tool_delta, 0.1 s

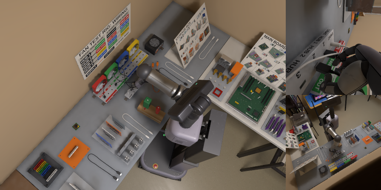R 10 1595 706, -52 77 38, -61 -3 -79, 11, tips 15 23 90, 14 56 91, 6 36 63, -8 34 55. Base. Camera 2443, 4 93 36, 100 -5 0

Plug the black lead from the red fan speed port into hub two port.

R498500498502510497500t500500500i500500500m500500500r500500500 B500500500
